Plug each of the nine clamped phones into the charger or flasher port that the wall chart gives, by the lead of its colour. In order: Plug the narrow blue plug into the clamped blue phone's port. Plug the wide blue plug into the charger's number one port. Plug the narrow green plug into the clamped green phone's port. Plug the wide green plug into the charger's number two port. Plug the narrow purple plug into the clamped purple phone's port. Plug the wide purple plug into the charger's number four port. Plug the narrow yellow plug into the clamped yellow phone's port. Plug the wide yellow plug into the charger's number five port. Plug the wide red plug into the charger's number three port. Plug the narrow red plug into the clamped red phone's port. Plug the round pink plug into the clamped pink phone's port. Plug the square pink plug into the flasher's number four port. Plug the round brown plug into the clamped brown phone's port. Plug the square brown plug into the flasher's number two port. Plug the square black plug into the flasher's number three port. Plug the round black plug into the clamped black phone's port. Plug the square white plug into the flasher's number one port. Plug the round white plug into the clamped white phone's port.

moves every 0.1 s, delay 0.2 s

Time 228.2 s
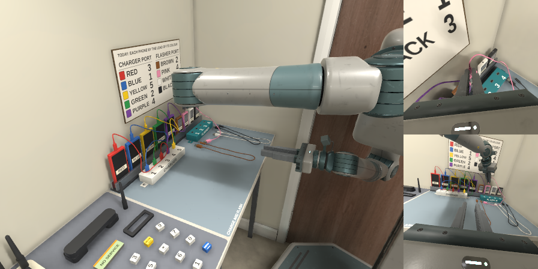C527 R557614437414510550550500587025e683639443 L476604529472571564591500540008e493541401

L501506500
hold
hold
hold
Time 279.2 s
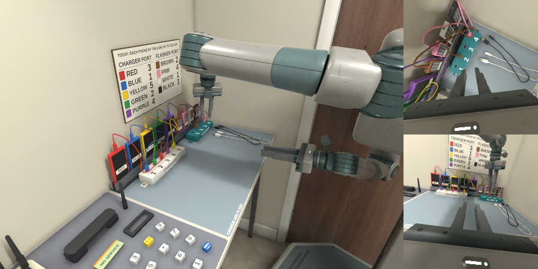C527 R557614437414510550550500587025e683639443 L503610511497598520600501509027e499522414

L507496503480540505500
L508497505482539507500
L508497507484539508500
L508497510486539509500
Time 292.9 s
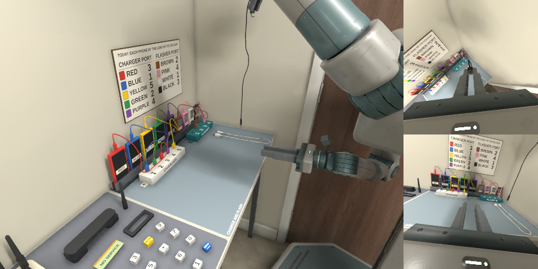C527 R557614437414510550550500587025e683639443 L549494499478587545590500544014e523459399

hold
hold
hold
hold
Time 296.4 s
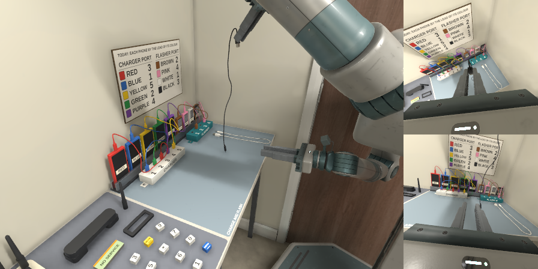C527 R557614437414510550550500587025e683639443 L532519467456579543570500571014e509465372

L501505501
L500509504500499500500
L497515509500497501500
L492526518501495501500
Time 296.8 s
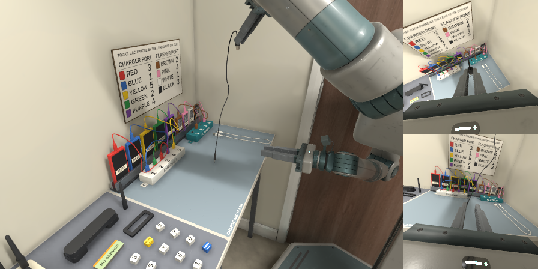C527 R557614437414510550550500587025e683639443 L532520467456579544570500571014e509465372

L487538528501492502500
L482551538502489502500e498518549
L478560545502487503500e500523559
L476564548503486503500e501529563
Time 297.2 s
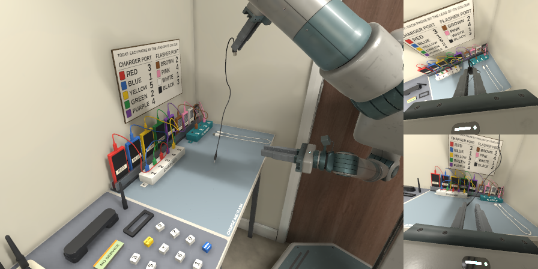C527 R557614437414510550550500587025e683639443 L530527472454578542567500574014e508468378

L476566549502486503500e502535565
L475567550502485503500e504540565
L475567550502485503500e508544565
L474567550503485504500e510548563
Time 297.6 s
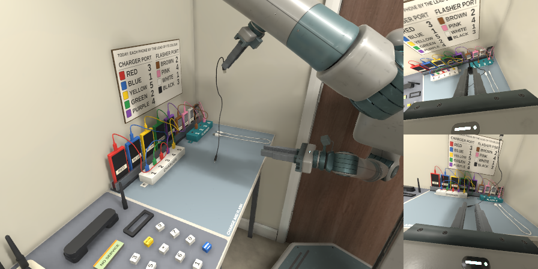C527 R557614437414510550550500587025e683639443 L522547486446576535555500583014e508476397

L474567550503486504500e513551561
L474567550502486504500e517553559
L475567550502486504500
L477567549502486504500
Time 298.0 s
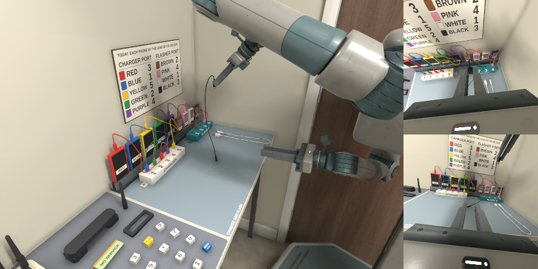C527 R557614437414510550550500587025e683639443 L513569502439574527540500592014e510490417

L480567547502486504500
L483568545502490503500
L485570542502495503500
L486573538502507503500e520559525
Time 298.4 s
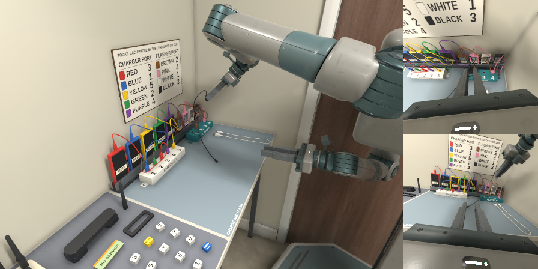C527 R557614437414510550550500587025e683639443 L505591518432572517525501597014e517508436

L486572533502518502500
L488559524502522501500
L490541515501520500500
L494522507501514500500
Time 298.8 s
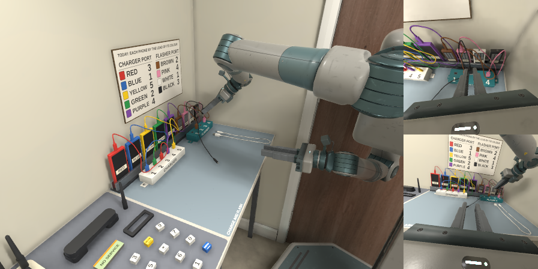C527 R557614437414510550550500587025e683639443 L500614531430569518526501597014e525528446

hold
hold
hold
hold
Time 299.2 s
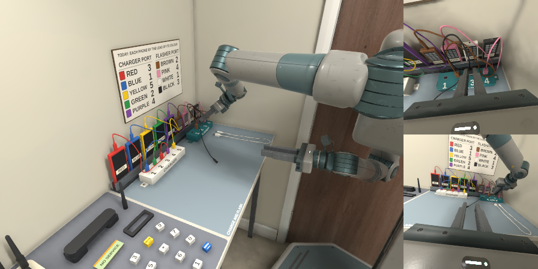C527 R557614437414510550550500587025e683639443 L497625535435569531543500590014e522534443

hold
L500499500
L499498500
hold
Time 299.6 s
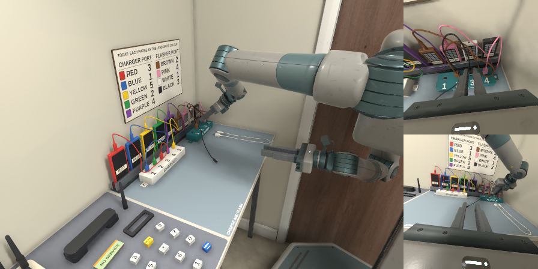C527 R557614437414510550550500587025e683639443 L497625535435569532544500590014e522534443

hold
hold
hold
L500500499
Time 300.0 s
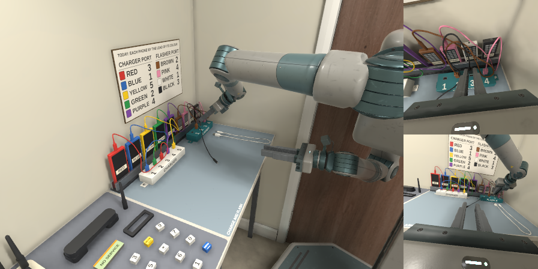C527 R557614437414510550550500587025e683639443 L497625535435569532544500590014e522534443

L500501499
L500503499500500501500
L501503499
L501503499
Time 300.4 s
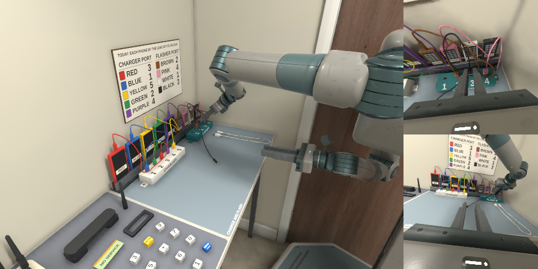C527 R557614437414510550550500587025e683639443 L497625535435569532544500590014e521534443

L501504499
L501505499
L501506499
L501505499
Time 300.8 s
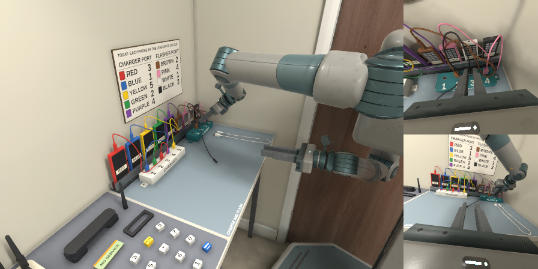C527 R557614437414510550550500587025e683639443 L497626535434569532544500590014e522535443

hold
hold
L500501500500500500500
hold
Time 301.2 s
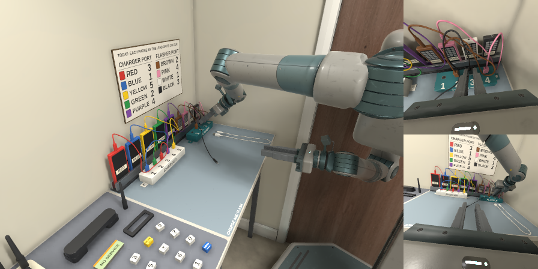C527 R557614437414510550550500587025e683639443 L497628535434568532544500590014e522536443

hold
L500502500
L500503500500500499500
L500506500
L500509499
L500511499499500499500
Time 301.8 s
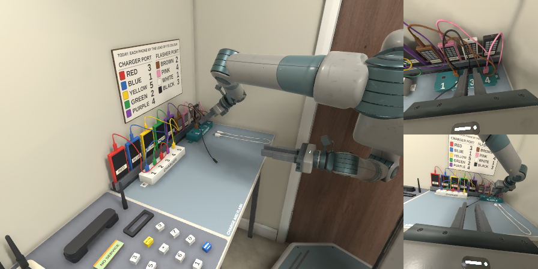C527 R557614437414510550550500587025e683639443 L497628535434568532544500590014e522537444

L500512499499500498500
L500511499499500497500
hold
L500507499499500499500
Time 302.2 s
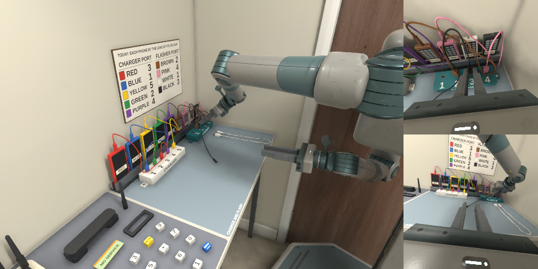C527 R557614437414510550550500587025e683639443 L497629535434568532544500590014e523538444

L500506500499500501500
L500504499
L500503499500500500500
L500502499
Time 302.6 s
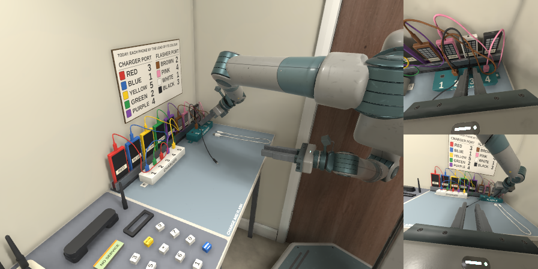C527 R557614437414510550550500587025e683639443 L497630535435569532543500590014e523539444

hold
hold
hold
L500500499
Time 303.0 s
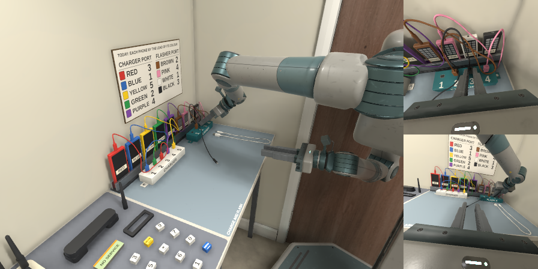C527 R557614437414510550550500587025e683640443 L497630535434568532543500590014e523539444

L500498499500500500500
L500497499
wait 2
L500497499500500500513
hold
